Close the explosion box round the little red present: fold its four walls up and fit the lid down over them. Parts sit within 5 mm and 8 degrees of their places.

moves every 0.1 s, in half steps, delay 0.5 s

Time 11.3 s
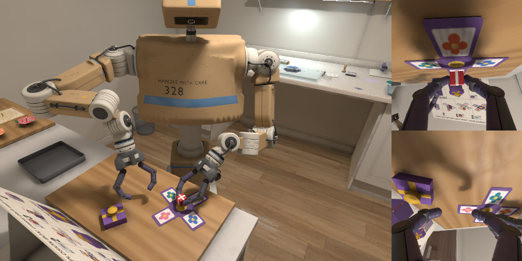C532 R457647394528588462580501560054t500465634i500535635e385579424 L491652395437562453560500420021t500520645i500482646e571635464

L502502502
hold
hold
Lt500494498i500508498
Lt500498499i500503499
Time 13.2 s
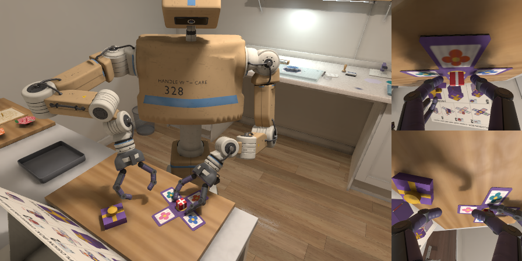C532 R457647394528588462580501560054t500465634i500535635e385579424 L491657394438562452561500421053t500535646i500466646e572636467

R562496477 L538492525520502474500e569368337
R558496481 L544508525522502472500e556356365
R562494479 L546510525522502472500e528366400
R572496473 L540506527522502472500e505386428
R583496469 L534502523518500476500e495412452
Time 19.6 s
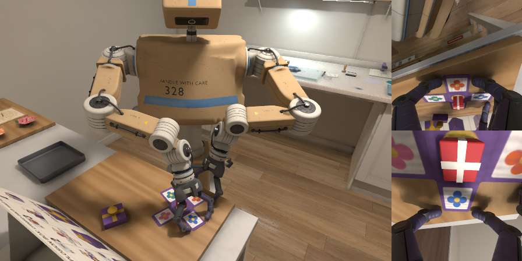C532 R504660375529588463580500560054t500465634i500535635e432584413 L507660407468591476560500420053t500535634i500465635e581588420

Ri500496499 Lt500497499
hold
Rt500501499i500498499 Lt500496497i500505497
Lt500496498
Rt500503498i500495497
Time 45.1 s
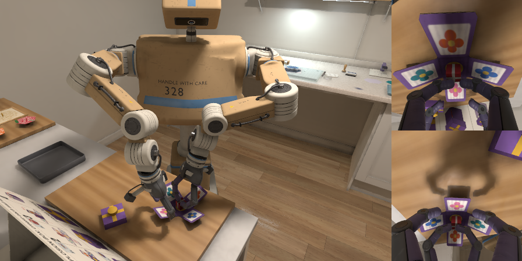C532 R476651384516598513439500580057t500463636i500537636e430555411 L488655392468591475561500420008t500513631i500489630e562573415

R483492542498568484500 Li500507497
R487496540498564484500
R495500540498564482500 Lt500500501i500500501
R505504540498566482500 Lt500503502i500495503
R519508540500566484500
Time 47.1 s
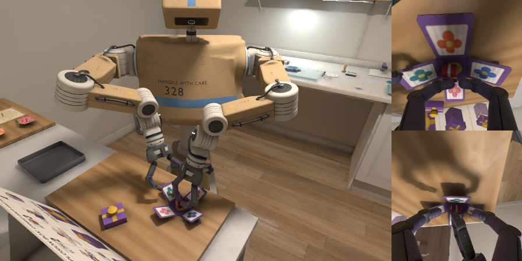C532 R480650407532585458579500561056t500464635i500536636e417566411 L489655392468591475561500421005t500511630i500489630e562573415

Rt500459488i500546487
Ri500527487
Rt500490493
Li500496504
hold
R502500502498500498500t500499499e494502502
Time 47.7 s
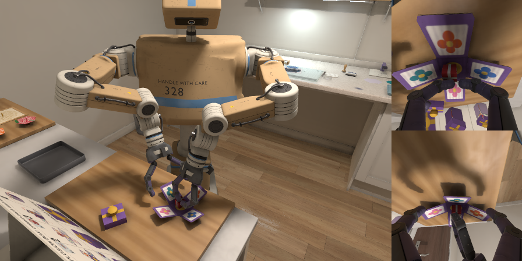C532 R480650407532585458579500561126t500422639i500575641e417566411 L489655392468591475561500420005t500511630i500489630e562573415

R506506498494500494500
R508514494490500492500
R510522492486500488500
R512524490482500486500
R514524490482500486500
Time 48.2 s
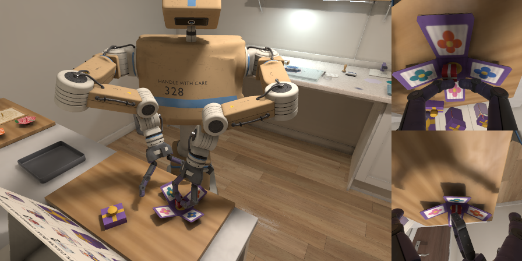C532 R480650407532585458579500561126t500399627i500602629e417566411 L489655392468591475561500420005t500511630i500489630e562573415

R514522486482500488500e433572537 Li500496503
R516520480482500488500e455556531
R516510474486500490500e486528514
R516500474492500494500
R516496482
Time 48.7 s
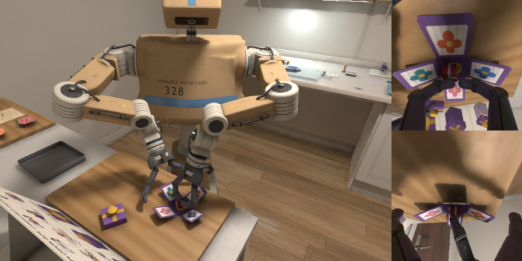C532 R482655405539577450579499561126t500399627i500602629e410577413 L489655392468591475561500420005t500511630i500489631e562573415

R512496488 Li500495503
hold
R504496500
hold
hold
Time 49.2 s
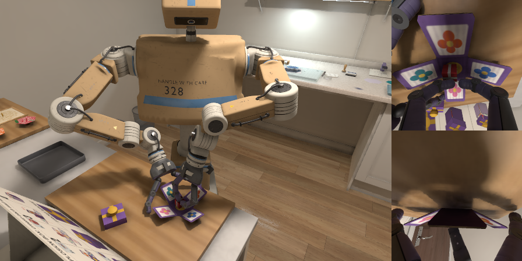C532 R486660399544568441580500560126t500399627i500602629e402589418 L489655392468591475561500420005t500511630i500489631e562573415

R500498502
Rt500512511i500487509
R500496502
R500492502t500512510i500488508
R500486500t500514509i500491505
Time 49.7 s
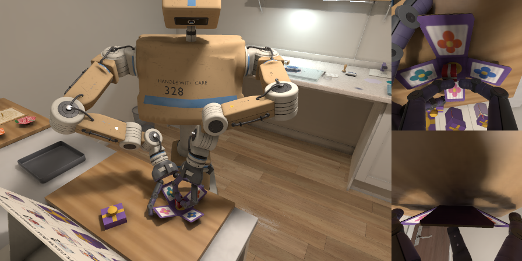C532 R488660397545567441580500561126t500399627i500602629e403589418 L489655392468591475561500420006t500511630i500489631e562573415

R502480500t500514509i500488508
R504478500t500512507i500486509
R504476500t500510504i500487507
R502476500t500498498i500497501
R502476500t500498499i500496501
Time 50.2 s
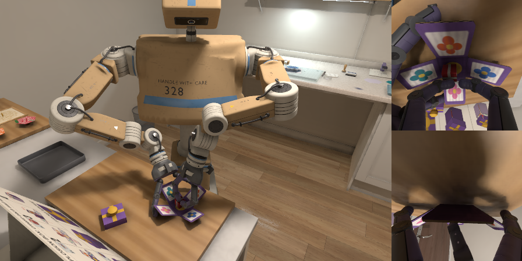C532 R488659397545567441580500561126t500412638i500590637e403589418 L489655392468591475561500420006t500511630i500489631e562573415

R502478498t500501500i500491502
R502482500t500507502i500488504
R500484502t500506502i500491503
R500484500t500511503i500486503
R502488500i500488502
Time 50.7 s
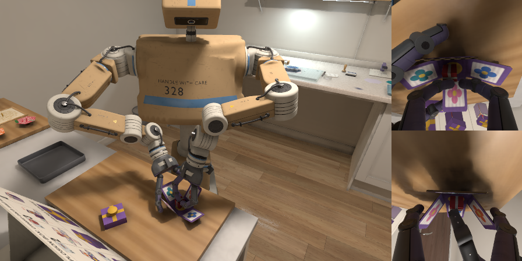C532 R488653397545567441579500561126t500424645i500576645e402587418 L488655392468591475561500420006t500511630i500489631e562573415

R504490500t500508502i500490501
R502492502t500505500i500493500
R502494502t500505500i500495500
Rt500505499i500495499
Rt500506499i500494499
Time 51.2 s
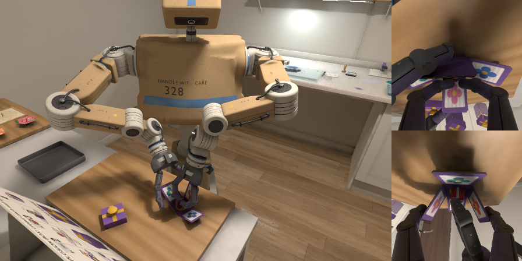C532 R488649396545567441580500561111t500434648i500561649e402585417 L489655392468591475561500421006t500511630i500489631e562573415

Rt500506499i500493499
Rt500507499i500492498
Rt500508499i500492498
R500498504t500509499i500491498
Rt500511499i500489498 Li500496503
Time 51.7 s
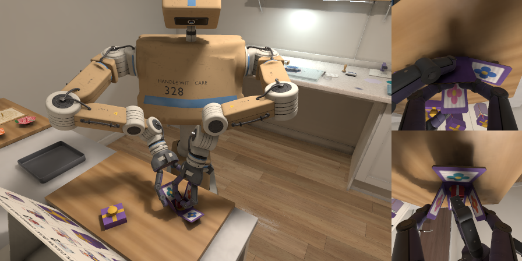C532 R488648396545567441580500561089t500444648i500550649e403584416 L489655392468591475561500421006t500511630i500489631e562573415

Rt500510499i500489498
R502498502t500510499i500489499
Rt500511498i500488498
Rt500511498i500489498
Rt500510499i500489498 Li500497503
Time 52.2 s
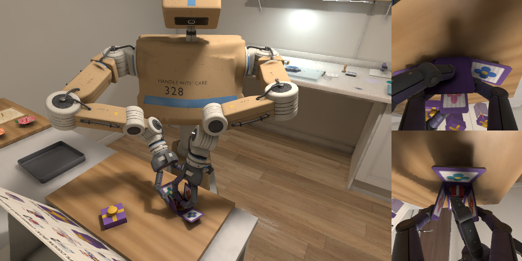C532 R488648396545567441580500561065t500457646i500538647e403584416 L489655392468591475561500421006t500511630i500489631e562573415

Rt500508500i500492499
Rt500504500i500496500
Rt500501501i500500502
Rt500501501
Rt500500501i500501501
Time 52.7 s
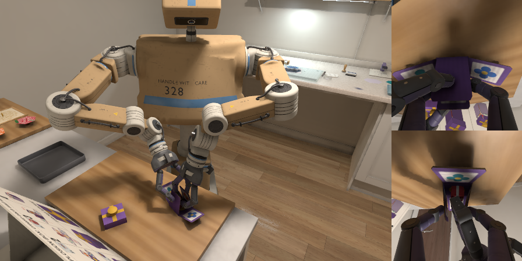C532 R488648396545567441580500561036t500471644i500524644e403584416 L489655392468591475561500421006t500511630i500489631e562573415

Rt500497501i500505501
Rt500493501i500509501
Rt500492501i500510501
Rt500495500
hold
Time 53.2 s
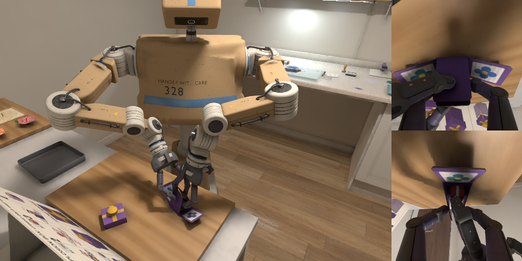C532 R488648396545567441580500561028t500476645i500520646e403584416 L488655392468591475561500420006t500511630i500489631e562573415

hold
hold
L500494504
L500482506498502502500
L498468504496502504500
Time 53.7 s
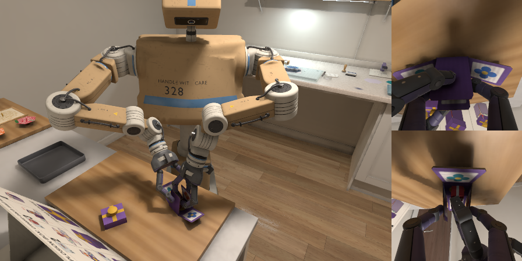C532 R488648396545567441580500561046t500468646i500530647e403584416 L488655392468591475561500420006t500511630i500489631e562573415

L502458502496500506500i500501499
L510450498494500508500i500503497
L514442492492500510500
L534442505498486520500
L560448529509462534500e604500514
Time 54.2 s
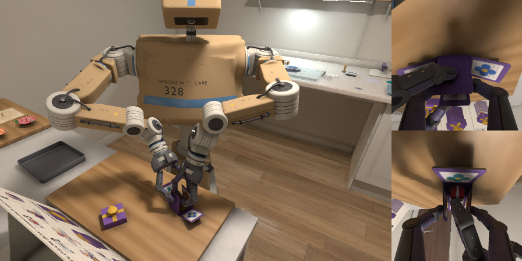C532 R488648396545567441580500561047t500468646i500531647e403584416 L488652392467591475560500420008t500511630i500486633e562572415

L575460547519446542500e620510524
R502498504 L575470553525438546500
L559482547531436551500
L539496537535440551500
L528504526539442553500
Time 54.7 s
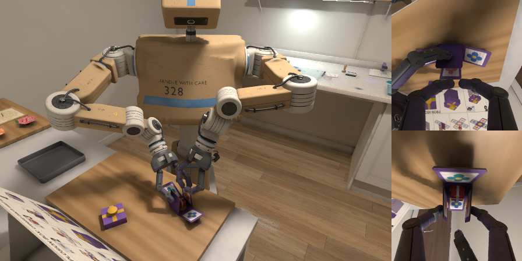C532 R488648396545567441580500561047t500468646i500531647e403584416 L493638392457585468566505425006t500511630i500489631e573567415

L522506522539442553500
L520508522539444553500
L518508522539446553500
L514510520543446555500
L508512516545450557500
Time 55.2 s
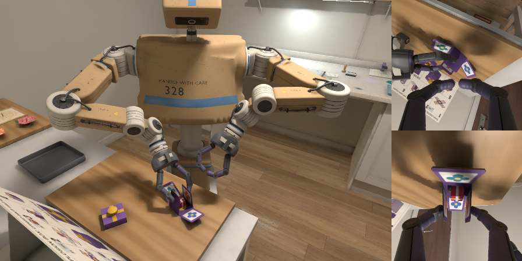C532 R488648396545567441580500561047t500468646i500531647e403584416 L509633403442572461582554479006t500511630i500489630e601575424

L504514512547452557500e527550568
L500516510549454559500e517542558
L496520508547458559500
L494522506547460559500
L490524506549462557500
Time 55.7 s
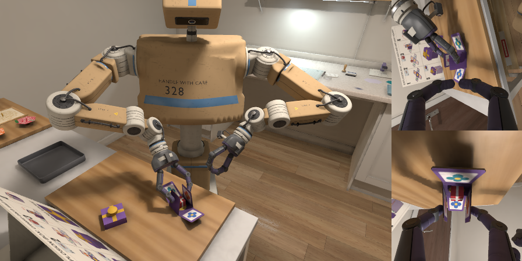C532 R488648396545567441580500561047t500468646i500531647e403584416 L513635408433557453541581542006t500511630i500489630e617592442

L486526504551464557500
L484526500547468553500
L484526498539474545500
L486522498529482533500
L490516500520490522500
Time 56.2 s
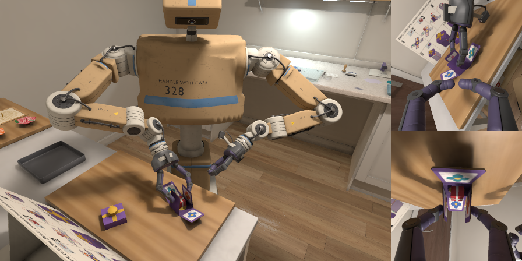C532 R488648396545567441580500561047t500468646i500531647e403584416 L513641410426542447474555580006t500511630i500489630e621604457

L494508500512494512500
hold
L498498502
hold
hold
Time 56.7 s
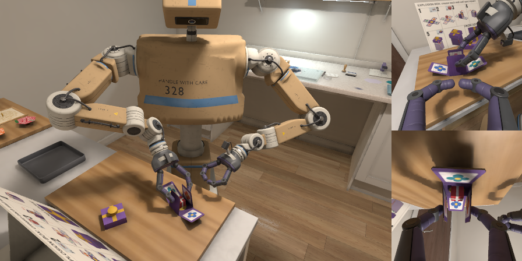C532 R488648396545567441580500561047t500468646i500531647e403584416 L509648409424531443441503581006t500511630i500489630e615615464

Lt500504503i500496503
Lt500525512i500476513
Lt500551514i500442514
Lt500571500i500426501
Lt500562486i500434485
Lt500536485i500464485
Lt500515490i500482488
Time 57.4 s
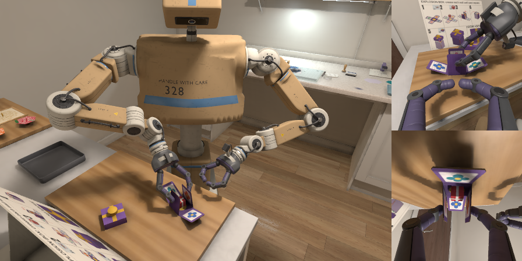C532 R488648396545567441580500561047t500468646i500531647e403584416 L509649409424531443440500580007t500512631i500488631e615615464

Lt500507494
hold
Rt500503499i500496499 L494504500t500496504i500506504
Rt500506499i500491498 L484514494502500498500t500495504
Rt500509498i500486497 L474524486t500495504i500506503
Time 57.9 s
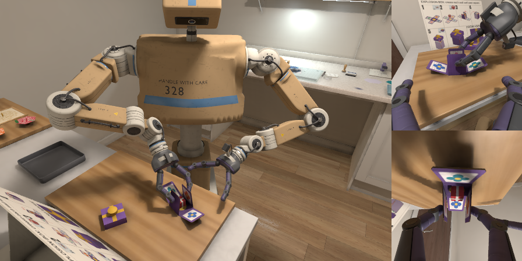C532 R488648396545567441580500561047t500468646i500531647e403584416 L509649409424531443440500580126t500595632i500405634e615615464

L464534479504498496500i500501501e460520471
Rt500506499i500493499 L456534473504498492500t500496503i500505503
Rt500501501i500500501 L453524469506500490500t500501500i500502501
Rt500501501i500501501 L457514469t500498502i500507504
Rt500496501i500506501 L460506473502500496500t500501499i500499499
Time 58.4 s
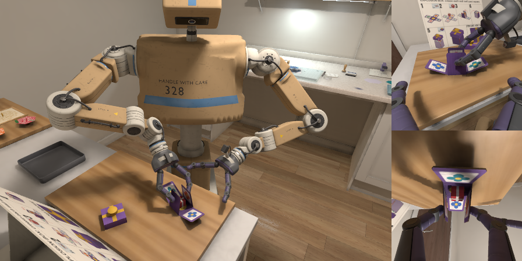C532 R488648396545567441580500561042t500470646i500528646e403584416 L507650408424532443440500580126t500597630i500403632e613616464

Ri500506501 L472498482t500499501
Rt500496500i500506501 L480496488
Rt500497500 L488496494
Ri500502500
hold
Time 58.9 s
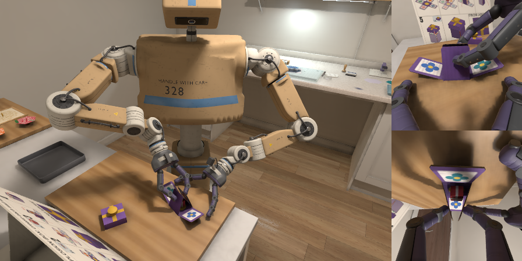C532 R488648396545567441580500561027t500477645i500520645e403584416 L496658400426538444440500580126t500595632i500409636e601621455

Ri500501500 L500498502
hold
Ri500501500
Lt500487509i500512508
L502496504502500500500
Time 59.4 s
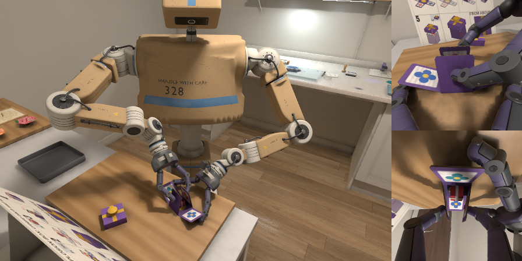C532 R488648396545567441580500561039t500471646i500527646e403584416 L491659396427539444440500580126t500594633i500407634e596622452

L504496506t500488508i500513508
L506494506t500490506i500511507
R500498502 L506492506t500491504i500510505
R500500502 L506492506498500502500t500492502i500510503
L504492506t500494501i500511502
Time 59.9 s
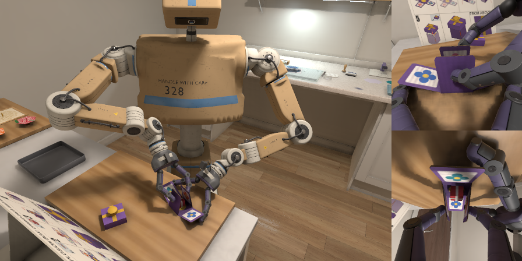C532 R488648396545567441580500561041t500471646i500528646e403584416 L491659396427539444440500580126t500591635i500409636e596622452

R500500502t500505500i500494500 L504492506498500502500t500495500i500513500
L504492504496500504500t500495500i500512500
R500500502 L502492504496500506500t500490500i500511500
R500500502 L500492504496500504500t500491500i500512500
L500492502496500504500t500491500i500512500
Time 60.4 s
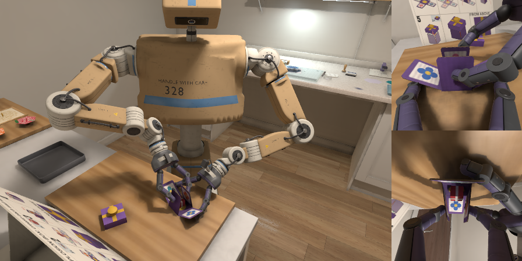C532 R488649396545567441580500561041t500471646i500529646e403585417 L492658397426539444439500580126t500572646i500429646e598622453

R500500502 L500492502496500506500t500493500i500499500
R500500502 L500494502t500493500i500496500
R500500502 L500492502498500502500t500492500
L500492502t500491500
L500494502t500501500i500501500
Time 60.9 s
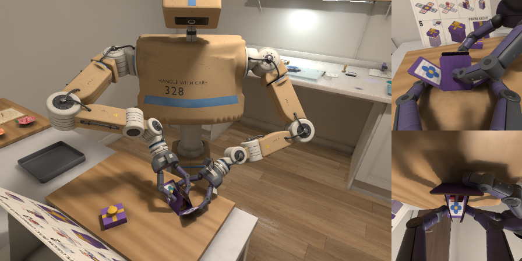C532 R488649396545567441580500561031t500476646i500523646e403585417 L493656398425535443440500580099t500561646i500445647e599622454

R500498502 L500494502t500502500i500508500
R500500502 L500494502t500499501i500513501
L500494502t500494500i500515500
Li500510500
Lt500490499i500511499
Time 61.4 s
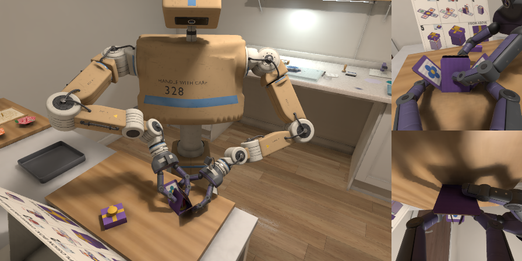C532 R488650396545567441580500561031t500476646i500523646e403585417 L493655398424531443440500580088t500549646i500445647e599623455

L500498502t500489499i500509499
L500500502t500489499i500509499
Lt500488499i500512498
L500502504t500490499i500513498
Lt500491499i500514498
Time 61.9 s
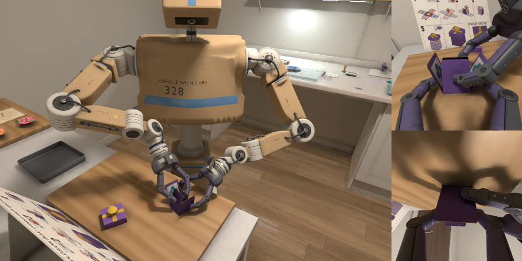C532 R488650396545567441580500561031t500476646i500523646e402586417 L493654398424531443440500580072t500547646i500458647e599622455

L500502502t500491499
L500504502
Rt500495500i500505500 Li500514498
hold
hold
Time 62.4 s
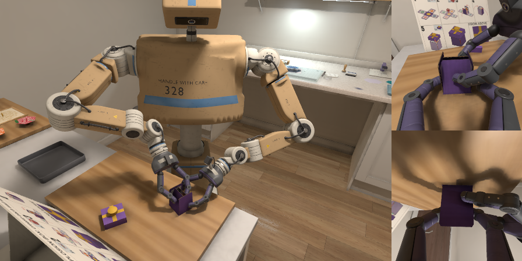C532 R488650396545567441580500561031t500476646i500523646e402586417 L493654398424531443440500580053t500535646i500465646e599623455

Rt500498500i500503500
Rt500489500i500512500
Rt500483500i500518500
hold
Rt500492500
hold
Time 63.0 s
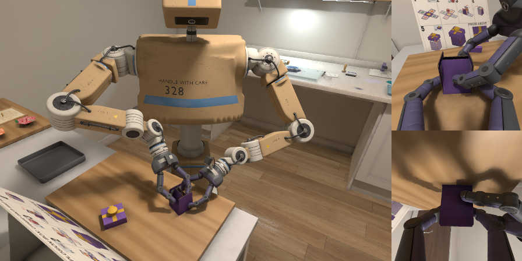C532 R488650396545567441580500561040t500471646i500528646e402586417 L493654398424531443440500580052t500534646i500466646e599623456

hold
R500484502
R500460502
R482444498
R454442491498502500500
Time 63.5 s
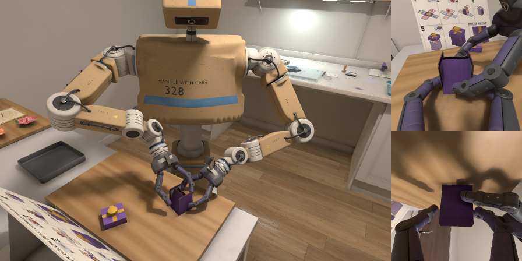C532 R488650396545567441580500561074t500454646i500545647e402586417 L493654398424531443440500580052t500535646i500466646e599623456

R428460473
R413484448
R403498436e385500574
R397502436e405496576
R393504458498500498500e413494582
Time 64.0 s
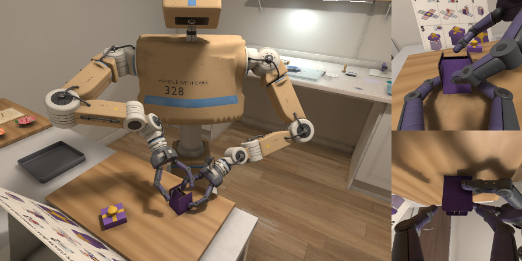C532 R487643396545567441579500561076t500454646i500546646e403581416 L493654398424531443440500580052t500535646i500466646e599623456

R390506496498502498500e420494591
R404506520e434492587
R422508523
R444506513498500500500
R462504503
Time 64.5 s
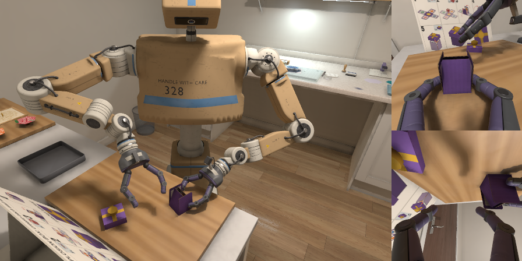C532 R463639382545567440580500560076t500454646i500546646e377577431 L493654398424531443440500580052t500535646i500466646e599623456

R478500498
hold
hold
hold
R502498502
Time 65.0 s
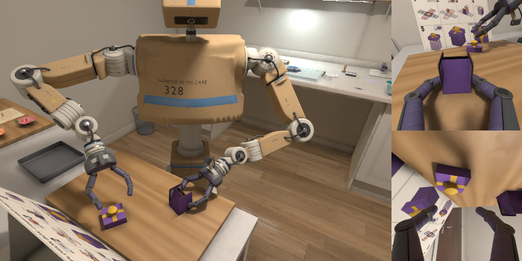C532 R439641384545566439581500559076t500454646i500546646e361575452 L493654398424531442440500580052t500534646i500465646e599622456

R502500502t500506500i500494500
R504512502t500512500i500488500
R504526502500500498500t500512500i500488500
R504532502t500512500i500488500
R502530502500500500500t500512500i500488500
R502524502t500512500i500488500
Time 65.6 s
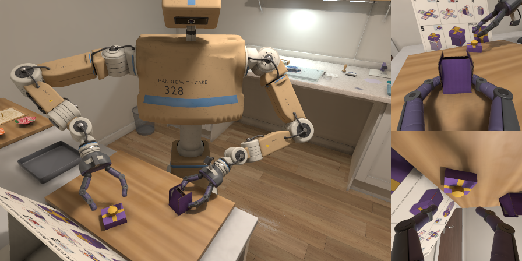C532 R436642383545565439581500559076t500454646i500546646e360575454 L493654398424531443440500580052t500534646i500466646e599622456

R502516502t500512500i500488500
Rt500507500i500489500
Rt500503499i500495499
Rt500505498i500491497
Rt500509497i500488495
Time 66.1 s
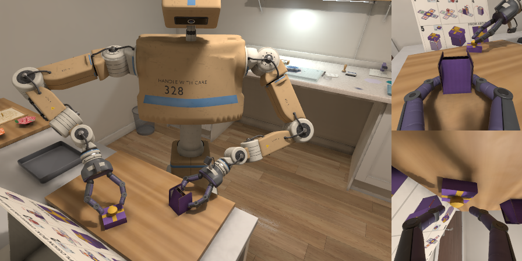C532 R437649383545565439580500559043t500471646i500530647e361579453 L493654398424531443440500580052t500534646i500466646e599622456

R502498502
Rt500510497i500488496
hold
hold
Ri500487496
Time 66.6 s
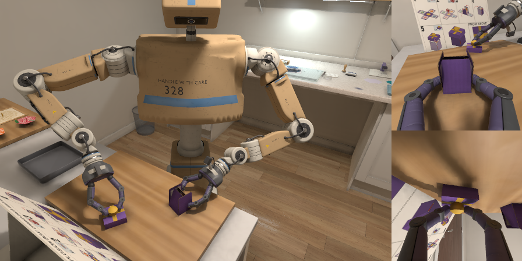C532 R437651383545565439580500559025t500479646i500521647e361580452 L493654398424531443440500580052t500534646i500466646e599622456

hold
R502498500
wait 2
R502472502
R508446502
R536436511500494500500
R568434515500488500500
R588440504500484500500e533480437
R594452490500484500500e551476419
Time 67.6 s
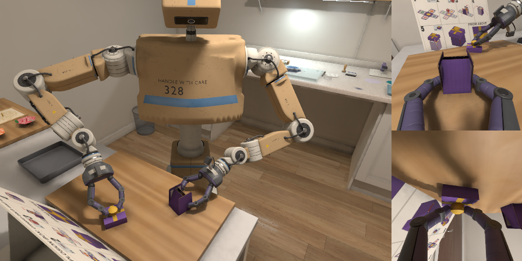C532 R437651383545565439581500559023t500481646i500521646e361580452 L493654398424531443440500580052t500534646i500466646e599622455

R604458480502484500500e566478409
R608466480502486500500
R612480518500490500500
R603492560498492502500
R581496571498494500500
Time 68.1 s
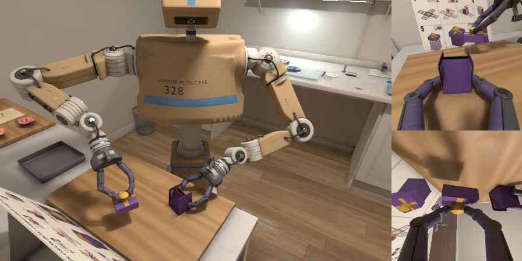C532 R449636384549565442576500565023t500481646i500520646e364575446 L493654398424531443440500580052t500534646i500466646e599623456

R559500563500496500500
R541502541
R530500519500498500500
R516498508
hold
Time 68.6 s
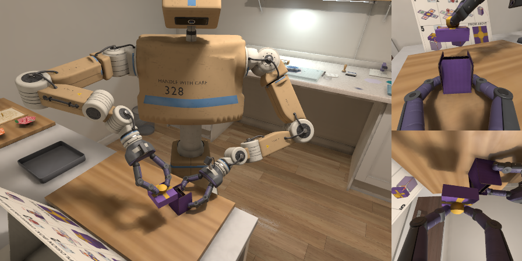C532 R478630387555565449568500573023t500481646i500520646e383572424 L493654398424531443440500580052t500535646i500466646e599623456

hold
hold
hold
hold
R498498502
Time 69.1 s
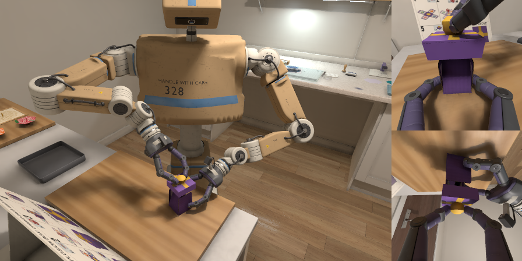C532 R489630396557565450566500575023t500481646i500520646e395572418 L493654398424531443440500580052t500535646i500466646e599623455

hold
R500498502
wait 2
R498502500
R496508500
R496510500
R498508502
R500508502
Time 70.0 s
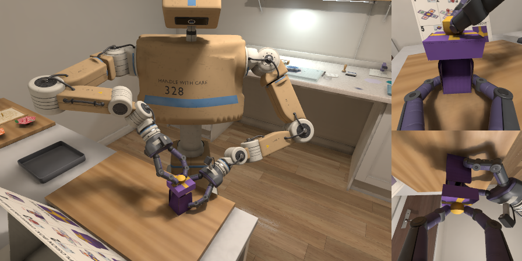C532 R488630396557565450566500575023t500481646i500520646e395572418 L493654398424531443440500580052t500535646i500466646e599623456

R502510502e500508502
R500512502e498510504
R500514502e496514504
R500514504
R500512504
